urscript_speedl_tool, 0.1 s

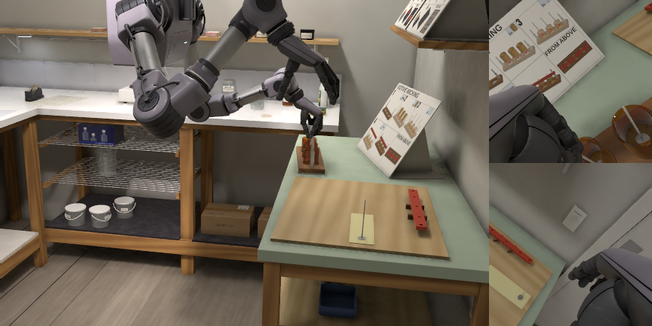R 143 208 1249, 0 100 0, 99 0 -16, 96, tips 15 -12 123, 26 105 124, 5 106 125, -16 106 122, -40 102 103. L 250 467 1974, 1 100 0, -100 0 6, 0, tips 14 -39 124, 21 -49 125, 5 -51 125, -11 -40 64, -27 -38 58. Base. Camera 571, 1 28 96, 100 -2 0

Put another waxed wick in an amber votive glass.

speedl(in_tool([0.000, 0.000, 0.000, 0.00, 0.00, 0.00]), a=5) # right
rq_move(0) # right
set_thumb([0.000, 0.000, 0.000]) # right
set_index([0.000, 0.000, 0.000]) # right
set_middle([0.000, 0.000, 0.000]) # right
set_ring([0.000, 0.000, 0.000]) # right
set_little([0.000, 0.000, 0.000]) # right
speedl(in_tool([0.000, -0.003, 0.016, 0.00, 0.00, 0.00]), a=5) # left
rq_move(255) # left
set_thumb([0.000, 0.000, 0.000]) # left
set_index([0.000, 0.000, 0.000]) # left
set_middle([0.000, 0.000, 0.000]) # left
set_ring([0.000, 0.000, 0.000]) # left
set_little([0.000, 0.000, 0.000]) # left
set_base([0.000, 0.000, 0.00])
